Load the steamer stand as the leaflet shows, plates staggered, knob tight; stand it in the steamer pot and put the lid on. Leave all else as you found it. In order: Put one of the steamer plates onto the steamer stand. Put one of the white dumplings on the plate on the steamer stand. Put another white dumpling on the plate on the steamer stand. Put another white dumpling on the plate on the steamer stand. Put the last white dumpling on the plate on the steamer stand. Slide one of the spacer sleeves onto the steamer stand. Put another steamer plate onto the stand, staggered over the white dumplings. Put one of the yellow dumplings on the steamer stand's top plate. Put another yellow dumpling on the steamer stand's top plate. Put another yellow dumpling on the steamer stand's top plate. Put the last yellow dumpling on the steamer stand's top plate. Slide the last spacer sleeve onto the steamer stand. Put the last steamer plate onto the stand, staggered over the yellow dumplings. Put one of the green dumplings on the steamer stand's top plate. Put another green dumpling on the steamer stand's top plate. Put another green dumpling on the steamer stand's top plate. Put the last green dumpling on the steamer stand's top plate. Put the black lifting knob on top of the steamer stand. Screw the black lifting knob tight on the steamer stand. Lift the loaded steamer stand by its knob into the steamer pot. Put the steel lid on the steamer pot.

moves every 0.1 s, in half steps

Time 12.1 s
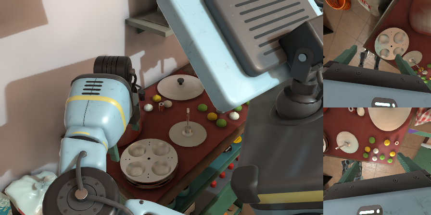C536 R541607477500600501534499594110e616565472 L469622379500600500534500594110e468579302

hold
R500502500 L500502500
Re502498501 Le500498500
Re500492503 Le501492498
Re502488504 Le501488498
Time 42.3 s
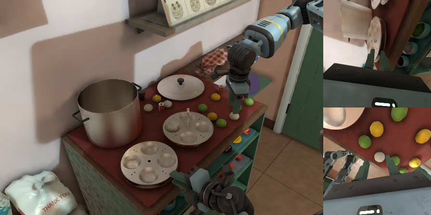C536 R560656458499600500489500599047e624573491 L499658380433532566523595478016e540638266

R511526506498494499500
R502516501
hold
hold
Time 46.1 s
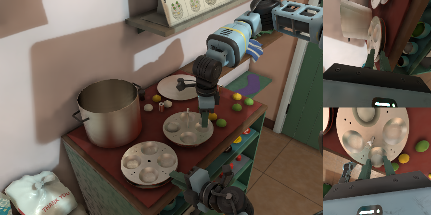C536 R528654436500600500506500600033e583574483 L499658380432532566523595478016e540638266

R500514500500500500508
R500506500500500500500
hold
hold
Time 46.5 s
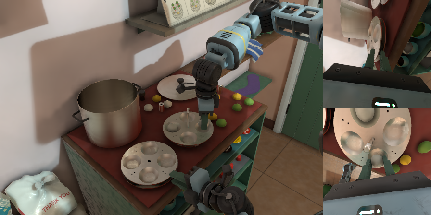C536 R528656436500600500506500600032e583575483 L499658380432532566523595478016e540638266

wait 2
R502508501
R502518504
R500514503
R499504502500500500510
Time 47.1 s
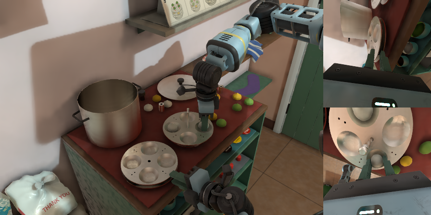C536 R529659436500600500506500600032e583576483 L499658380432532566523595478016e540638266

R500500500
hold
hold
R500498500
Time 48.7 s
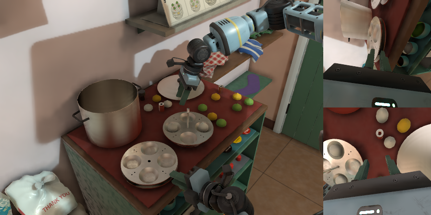C536 R508655474467594493483502599048e597576488 L499658380432532566523595478016e540638266

R449508567499488520500
R457508548499490517500e484510495
R470512525500494510500
R482514506501496506500
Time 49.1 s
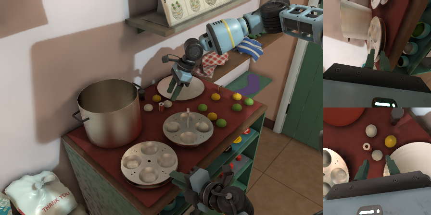C536 R500657483459591489476501597048e594578487 L499658380432532566523595478016e540638266

R491512498
hold
hold
hold
R497506498
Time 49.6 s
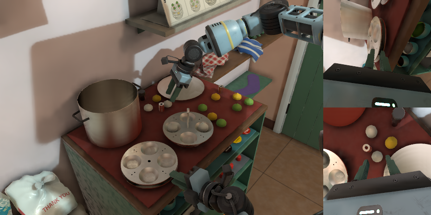C536 R499658483458590489476500597048e593579486 L499658380432532566523595478016e540638266

R492516497500500500497
R487528494
R484534495500500500497
R487530497
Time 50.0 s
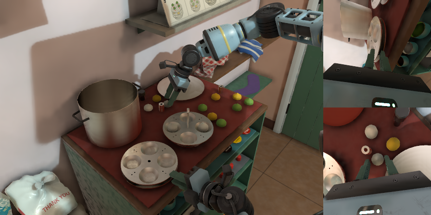C536 R496663482458590489476500597042e589582484 L499658380432532566523595478016e540638266

R491520498500502500497
R496508499
R498502499500500500497
hold
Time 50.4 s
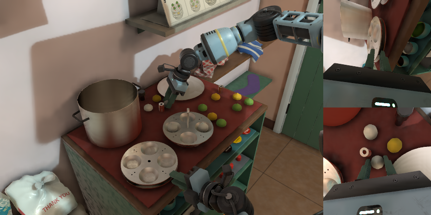C536 R495666482458590490476500597037e588584483 L499658380432532566523595478016e540638266

R500500500500500500497
hold
hold
hold
R500500500500500500497
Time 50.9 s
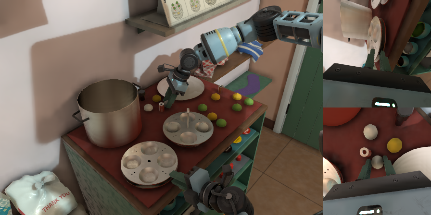C536 R495666482458590490476500597034e588584483 L499658380432532566523595478016e540638266

R500500500500500500496
R500500500500500500508
hold
R500500500500500500508
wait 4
R500490500
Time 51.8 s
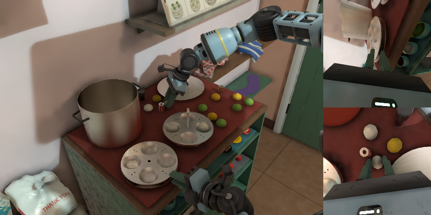C536 R495666482458590490476500597031e588584483 L499658380432532566523595478016e540638266

R501478498
R509464492
R521454481
R535454459
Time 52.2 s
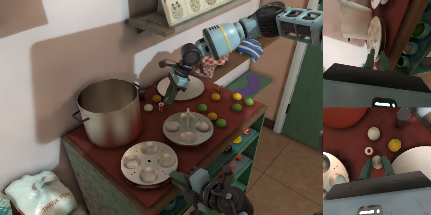C536 R497659480458590490476500597031e591580486 L499658380432532566523595478016e540638266

R544460438e540468517
R547468425
R544474420
R542482418
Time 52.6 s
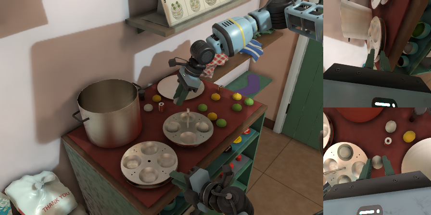C536 R507651464458590490477499597031e599575489 L499658380432532566523595478016e540638266

R540490424
R532504441497498500500
R522518459
R510524477
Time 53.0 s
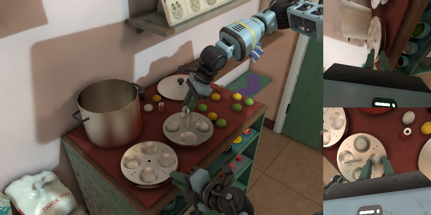C536 R514652452458590490476500597031e602576489 L499658380432532566523595478016e540638266

R503522492
R500514500
hold
hold
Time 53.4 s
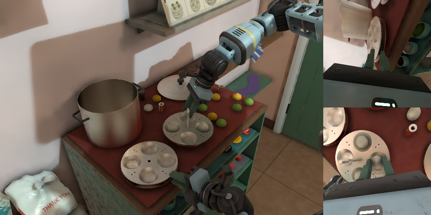C536 R514655451458590489476500597031e601577489 L499658380432532566523595478016e540638266

hold
R500510500
R500518500
R500514500
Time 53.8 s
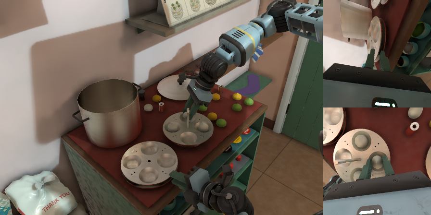C536 R514657450458590489476500597031e600578489 L499658380432532566523595478016e540638266

R499504502500500500512
hold
hold
hold
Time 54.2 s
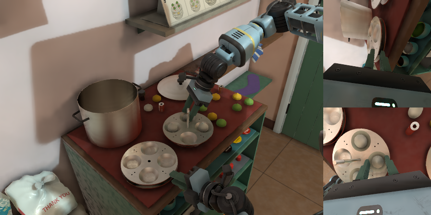C536 R514658451458590489476500597043e600578488 L499658380432532566523595478016e540638266

hold
R504490501
R509478502500502500500e509484505
R505470509500506503500
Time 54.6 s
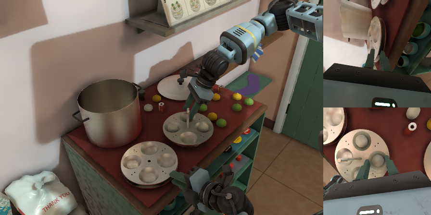C536 R515654451457590490477500597043e601577489 L499659380433532566523595478016e540638266

R494468521499510504505
R469474536499514507500
R443486549499516507500
R427496557499516507500
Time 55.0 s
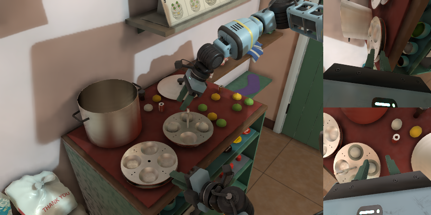C536 R506650460452588494487500599048e601575489 L499658380432532566523595478016e540638266

R419502560501516508500
R416508561501516508500e447506483
R415514558499516507500e441510478
R420522549500516510500e443518475
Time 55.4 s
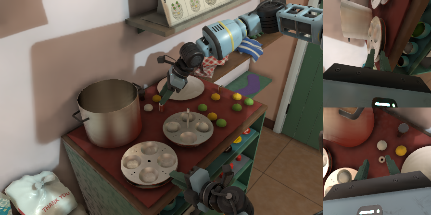C536 R488652472447585500499500600048e590577485 L499658380432532566523595478016e540638266

R433532536501516508500
R455530521501510506500
R477524507500504503500
R490512503
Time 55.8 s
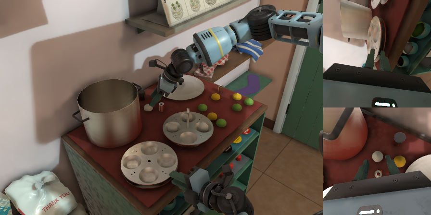C536 R480658476444583503506500600048e581582481 L499658380432532566523595478016e540638266

R497504500
hold
hold
R496508499
R489516501500500500497
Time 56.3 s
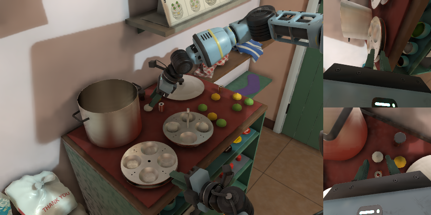C536 R479658476444583503506500600048e581583480 L499658380432532566523595478016e540638266

R482528501
R478534503500502500497
R480530499
R484518500500500500497
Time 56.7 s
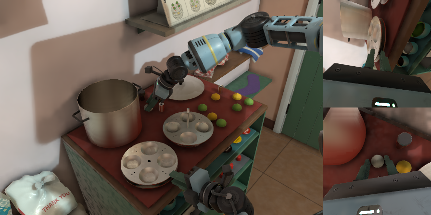C536 R475665476444583503506500600042e576587476 L499658380432532566523595478016e540638266

R494510501
R499502502502500501497
hold
R500500500500500500497
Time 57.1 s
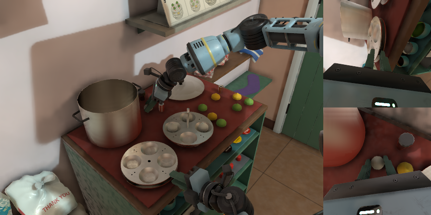C536 R474666477444583504506500600036e575588476 L499658380432532566523595478016e540638266

hold
hold
hold
R500500500500500500497
R500500500500500500496
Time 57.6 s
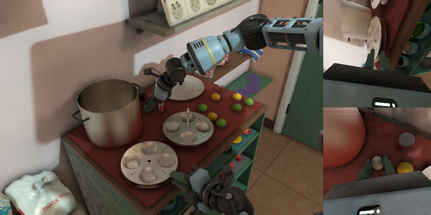C536 R474666477444583504506500600033e575588476 L499658380432532566523595478016e540638266

R500500500500500500508
hold
R500498500500500500508
hold
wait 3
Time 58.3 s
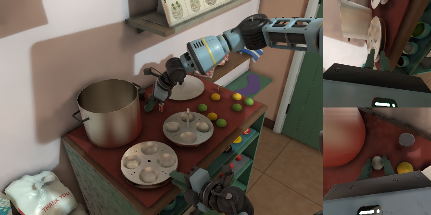C536 R474666477444583504506500600031e575588476 L499658380432532566523595478016e540638266

R500488500
R501476498
R507466482
R516462461e515470517
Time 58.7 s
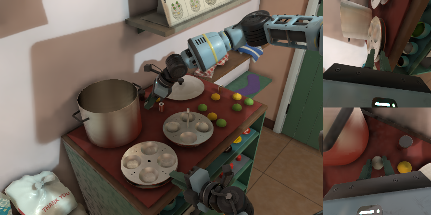C536 R475660474444583504506500600031e576585477 L499658380432532566523595478016e540638266

R526460439e519468518
R535464418e520476516
R539468409
R544474407498498499500
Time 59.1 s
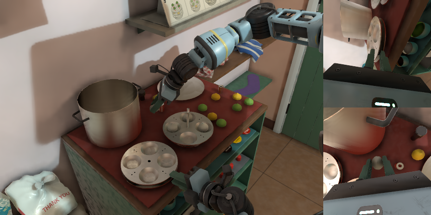C536 R483653456444583504506499600031e580580481 L499658380433532566523595478016e540638266

R544474407
R546478407
R552482409e497498498
R557486412498500499500e495500496
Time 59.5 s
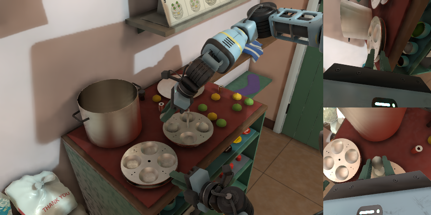C536 R493647436443582504506500600031e581580481 L499658380432532566523595478016e540638266

R566494420e500508497
R573508430e504516501
R570520454e513520503
R563532476e519522505
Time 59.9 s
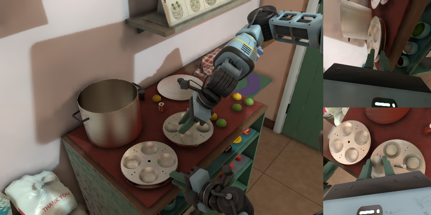C536 R508650424444583503506500600031e582583481 L499658380432532566523595478016e540638266

R537530491
R515528497
R501516498
hold
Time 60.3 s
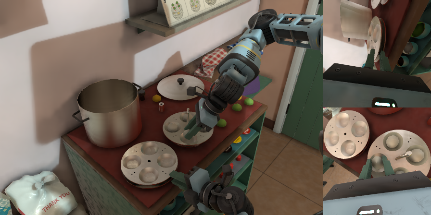C536 R512655423444583503506500600031e584586481 L499658380432532566523595478016e540638266

R500500500
hold
R500502500
R500510500
R499518502
hold
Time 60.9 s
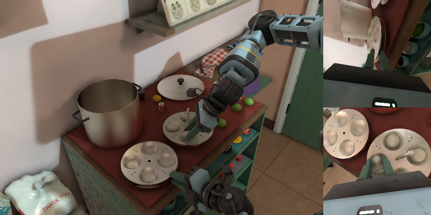C536 R512657423444583503506500600031e584587481 L499658380432532566523595478016e540638266

R500504500500500500512
hold
hold
hold
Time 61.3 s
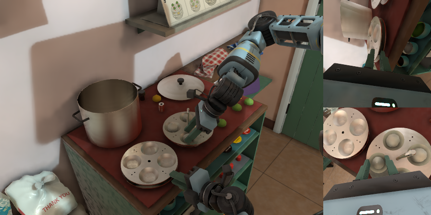C536 R512657423444583503506500600043e584588481 L499658380432532566523595478016e540638266

R502498501
R507490501
R514480501
R527468508500504497500
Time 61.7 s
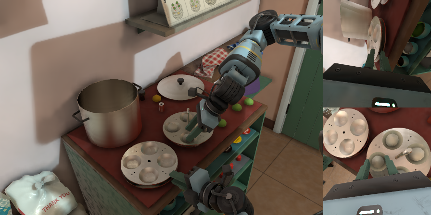C536 R513656423444583503506500600043e585587482 L499658380432532566523595478016e540638266

R540462524498508496497
R543464549499512494500
R535472574499512494500e567464528
R517482591498512493500
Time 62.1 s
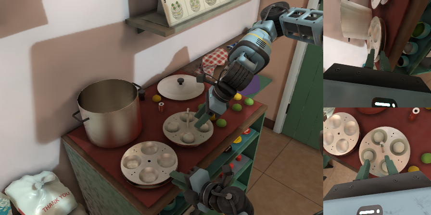C536 R522648433447585507514500599043e597580487 L499658380433532566523595478016e540638266

R497490597498512493500
R474496594499512494500
R453500588501512496500
R439504579499512494500
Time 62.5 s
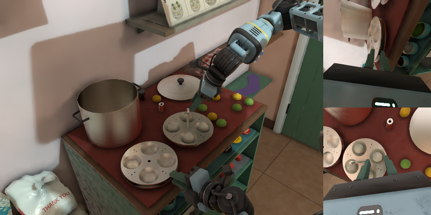C536 R517646454452587510522501597040e604577490 L499658380432532566523595478016e540638266

R430508572499510494500e458492492
R425512565501510496500
R423518559501512496500
R430530546499512494500
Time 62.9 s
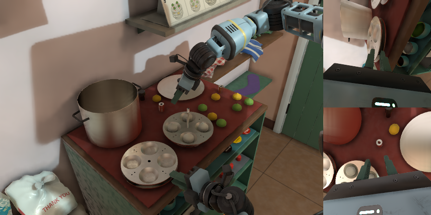C536 R501649468457589514530500595040e593577487 L499658380432532566523595478016e540638266

R443540534499510494500
R464536520
R481526508
R493514502502502501500
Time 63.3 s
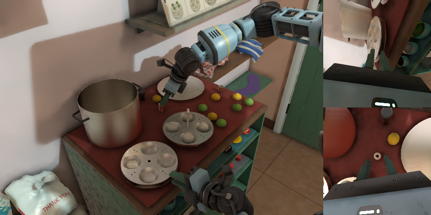C536 R492656473460590515535500594040e585580483 L499658380432532566523595478016e540638266

hold
R500500500500500500500
hold
hold
